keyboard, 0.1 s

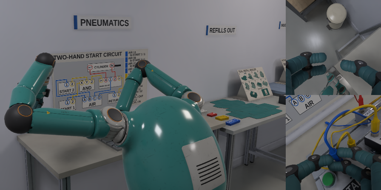R -163 559 1608, -25 45 86, 94 33 10, 0, tips 0 -8 130, 12 13 132, -12 -2 129. L -436 388 1183, -28 96 1, 6 0 100, 22, tips 0 20 129, 12 -19 131, -12 -19 131. Base. Camera 1489, 0 24 97, 100 -2 0

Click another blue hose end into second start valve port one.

R> f2 L> x1
